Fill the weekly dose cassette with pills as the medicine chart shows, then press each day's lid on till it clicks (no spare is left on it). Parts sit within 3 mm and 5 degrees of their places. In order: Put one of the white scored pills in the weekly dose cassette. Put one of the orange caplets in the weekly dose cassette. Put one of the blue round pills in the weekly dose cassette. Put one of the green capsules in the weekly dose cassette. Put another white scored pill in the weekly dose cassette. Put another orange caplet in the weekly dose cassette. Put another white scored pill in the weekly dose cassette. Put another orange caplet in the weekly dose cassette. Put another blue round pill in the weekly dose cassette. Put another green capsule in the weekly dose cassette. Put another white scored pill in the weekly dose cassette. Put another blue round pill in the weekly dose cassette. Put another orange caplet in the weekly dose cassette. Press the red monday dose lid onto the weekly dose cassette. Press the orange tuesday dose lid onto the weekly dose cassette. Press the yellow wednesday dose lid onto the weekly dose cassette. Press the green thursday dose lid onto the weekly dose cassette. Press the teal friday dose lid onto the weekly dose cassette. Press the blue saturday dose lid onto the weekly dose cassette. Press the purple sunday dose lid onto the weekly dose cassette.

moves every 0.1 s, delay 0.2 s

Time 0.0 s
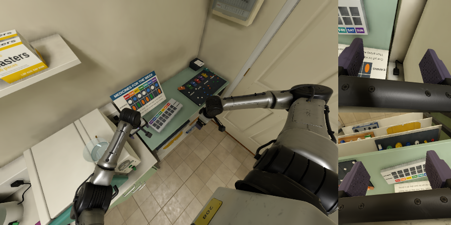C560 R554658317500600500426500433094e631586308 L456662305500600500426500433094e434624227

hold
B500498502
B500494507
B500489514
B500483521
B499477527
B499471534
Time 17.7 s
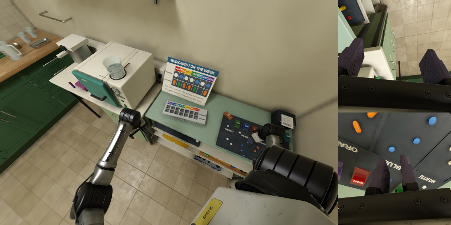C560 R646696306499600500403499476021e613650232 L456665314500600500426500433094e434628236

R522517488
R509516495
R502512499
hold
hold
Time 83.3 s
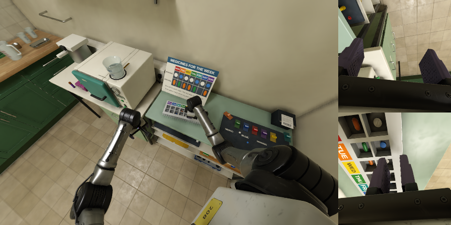C560 R544695354500600500478500402020e577661280 L456665314500600500426500433094e434628236

R559501468499506500500
R559500469500507500500e531494460
R559500468500507500500e528492459
R559501468500506499500e526489461
R559501469500506499500e524486462
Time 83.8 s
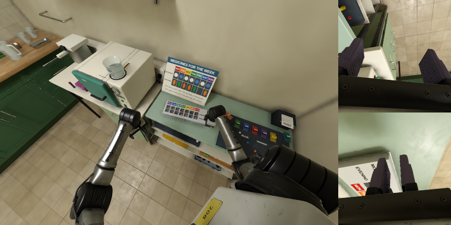C560 R576695336500600500467500406020e597660258 L456665314500600500426500433094e434628236

R559500469500506500500e522485464
R559500468499507500500e520484465
R559500468499507500500e518484468
R558500468500506500500e517483470
R559500468500506499500e515483472
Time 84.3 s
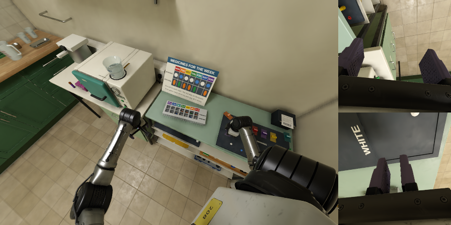C560 R608695319500600500456500410020e610652237 L456666314500600500426500433094e434628236

R559500468500506499500
R558500469500506500500
R559500469500507500500
R559500468500506499500e512484487
R559500468500505499500e512485490
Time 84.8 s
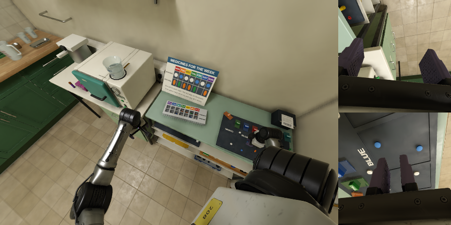C560 R640695302500600500446500416020e619643223 L456665314500600500426500433094e434628236

R558501469500504500500e514485494
R558501470e516484499
R552505472500501499500e514487502
R541512477e510493507
R525517486
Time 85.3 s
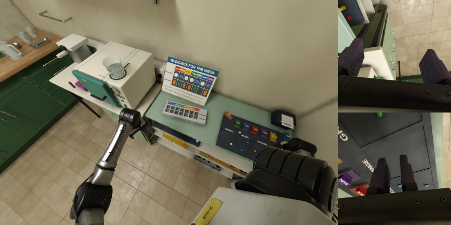C560 R672696284499600500439500421020e626634219 L456665314500600500426500433094e434628236

R511518494
R502514500
hold
hold
hold
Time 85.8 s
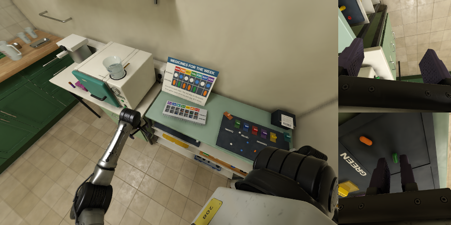C559 R685697281500600500440500420020e630627225 L455659313500600500427500432094e435622234

hold
R500503500
R500506500500501500500
R500509500500502500500
R500512500500502500500
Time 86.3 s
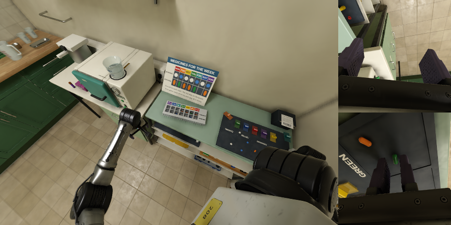C559 R685698281500600500440500420020e630627225 L455659313500600500427500432094e435621234

R499510500
R500507500
hold
hold
hold
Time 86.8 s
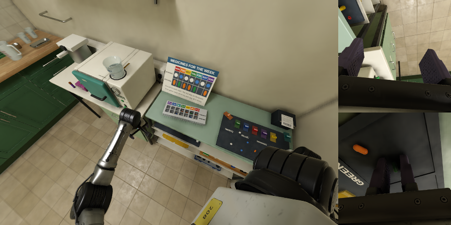C559 R685703281500600500438500421020e629629227 L455659313500600500427500432094e435622234

hold
R500500500500500500480
hold
hold
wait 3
R500498500
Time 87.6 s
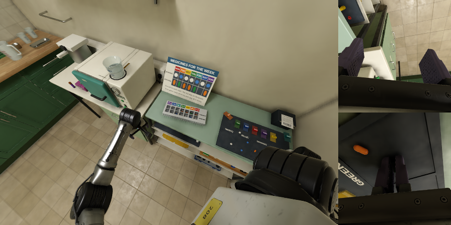C559 R685703281500600500438500421008e629629227 L456659313500600500427500432094e435621234

R500493500
R497485502
R493476506
R482473514
R468478526500500501500
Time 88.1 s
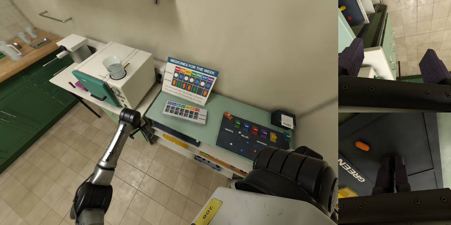C559 R684700281501600500438500421007e630628226 L456659313500600500427500432094e435621234

R457486535500499501500e492511504
R452493540500498501500e490515510
R451497540500497501500e491516515
R451499540500496500500e492515518
R451501540500495500500e492515521
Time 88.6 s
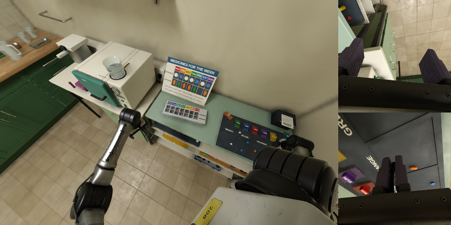C560 R667696292500600500438500422007e626636223 L456665314500600500426500433094e434628236

R451501540500495501500e491515525
R451500540500495501500e491515528
R451500541500495500500e490515530
R451500540500495500500e489514533
R451500540500495500500e488513535
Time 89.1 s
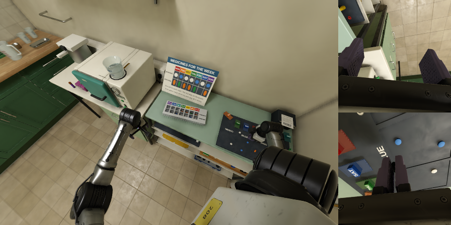C560 R640696314500600500445500417007e621645235 L456666314500600500426500433094e434628236

R451500540500496500500e486512537
R451500540500496501500e484512538
R451500540500495501500e482510540
R451500539500495500500e480508541
R451499540501495500500e478506541
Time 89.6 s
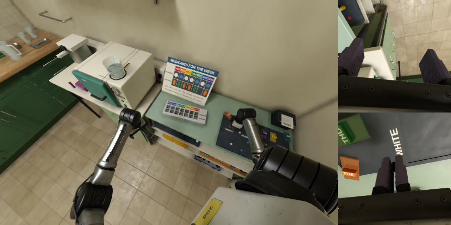C560 R613696336500600500452500412007e614652255 L456666314500600500426500433094e434628236

R451499540501496500500e476504542
R451500539500496500500e473502542
R449500537500495500500e470501541
R447500535500495501500e468499538
R446500532500495501500e466497536
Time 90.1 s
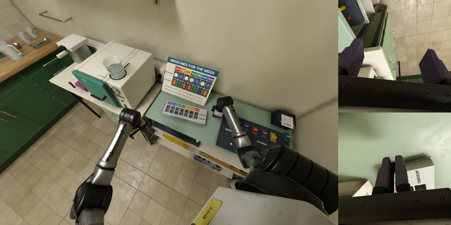C560 R587696358500600500460500408007e601654278 L456665314500600500426500433094e434628236

R445499529501495500500e463496533
R442499525501496500500
R441500521500497500500
R440501518500497500500
R440502513
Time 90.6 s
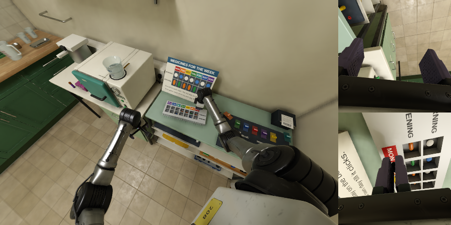C560 R557695375500600500468500405007e582653297 L456665314500600500426500433094e434628236

R443505507
R452510499
R462515491
R476516489
R489514493
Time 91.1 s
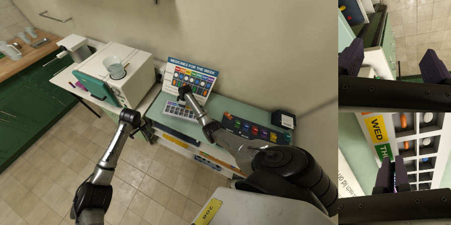C560 R526698380500600500471500404007e561649307 L456665314500600500426500433094e434628236

R497509498
hold
hold
R500500500500499500500
hold
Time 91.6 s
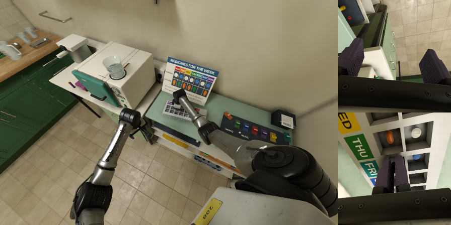C560 R519704377500600500471500404007e556649305 L456665314500600500426500433094e434628236

hold
R500500500500500500519
hold
hold
hold
hold
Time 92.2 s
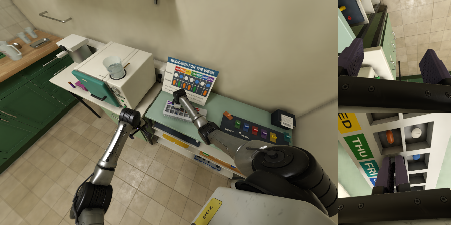C560 R519704377500600500472500404010e556649305 L456665314500600500426500433094e434628236

hold
R501497500
R501491500
R505485496
R514481489
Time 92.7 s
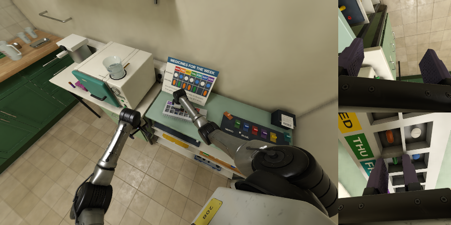C560 R520703377500600500472500404026e557649305 L456665314500600500426500433094e434628236

R527485480500501500500e524514479
R539491471e533517469
R546497464499502500500e539517464
R550500462499503500500e542514461
R550501462500503500500e541511459
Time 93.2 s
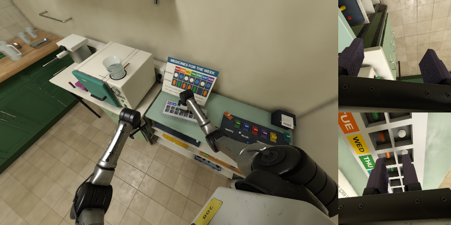C560 R533695367500600500470500404026e567655296 L456665314500600500426500433094e434628236

R550501462500503500500e540507458
R550501462e538503458
R550500463499502500500
R550500463499503500500
R549501462500503500500
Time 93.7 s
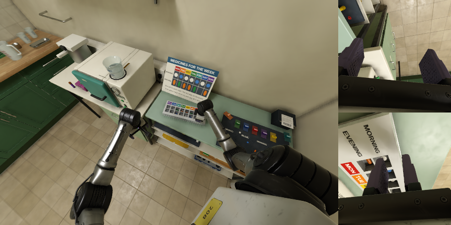C560 R559695347500600500466500406026e589660274 L456665314500600500426500433094e434628236

R549501462500503499500
R550501462500503499500e526489455
R549500463500503500500e522487455
R548500463499503500500e521484456
R549501464e520482458
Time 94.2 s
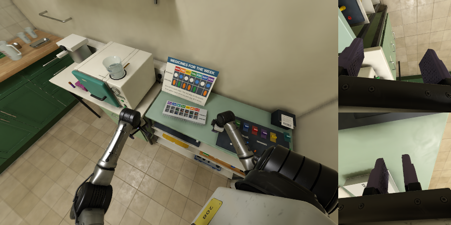C560 R586695326500600500460500408026e606656250 L456665314500600500426500433094e434628236

R548503465500502500500
R541508469
R531514476
R518517486
R508516494
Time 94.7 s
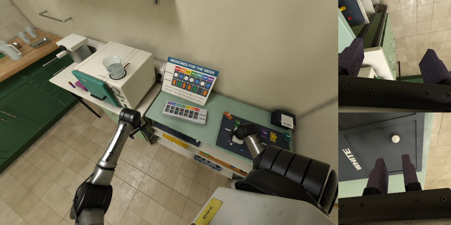C560 R611698308500600500457500410026e616646228 L456665314500600500426500433094e434628236

R501511498
R500505500
hold
hold
hold
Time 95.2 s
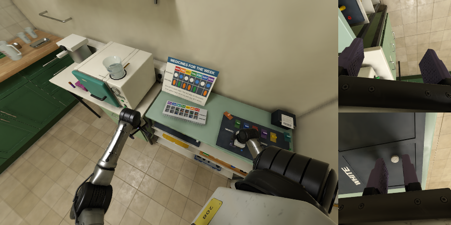C560 R614704305500600500457500410026e616645225 L456665314500600500426500433094e434628236

R499502500
R499505500
R500510500
R500512500
R499510500
R499507500
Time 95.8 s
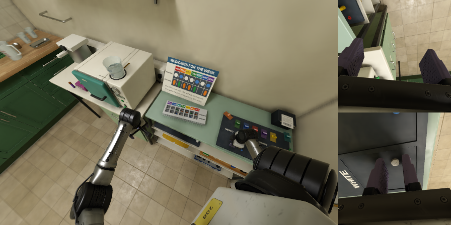C560 R614707305500600500457500410026e616645225 L456665314500600500426500433094e434628236

R500503500
hold
hold
R500500500500500500482
hold
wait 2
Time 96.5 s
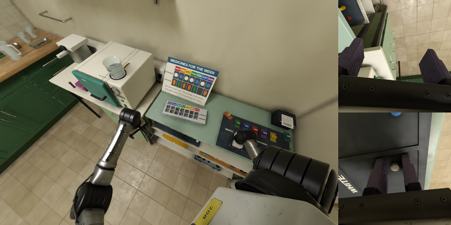C560 R614709305500600500457500410026e615646225 L456665314500600500426500433094e434628236

hold
hold
R500497500500500500495e498501499
R500490500e499499498
R496482502e502498500
R488474507e503500504
